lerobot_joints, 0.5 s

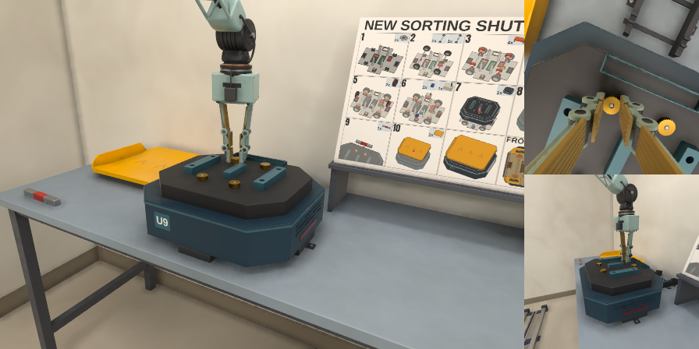R joints -3 51 79 0 50 168, 949 48 188, 0 0 -100, 25 -97 0, 26. Torso joints 167. Base. Camera 52 -495 510, 84 42 -34, 46 -89 3
{"j1.pos": -3.0, "j2.pos": 50.5, "j3.pos": 79.4, "j4.pos": 0.0, "j5.pos": 50.0, "j6.pos": 168.2, "grip.pos": 15, "t1.pos": 167.5, "forward.pos": 0.0, "left.pos": 0.0, "turn_left.pos": 0.0}

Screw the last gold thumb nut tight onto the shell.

{"j1.pos": -2.9, "j2.pos": 50.5, "j3.pos": 79.5, "j4.pos": 0.0, "j5.pos": 49.9, "j6.pos": 167.6, "grip.pos": 21, "t1.pos": 167.5, "forward.pos": 0.0, "left.pos": 0.0, "turn_left.pos": 0.0}
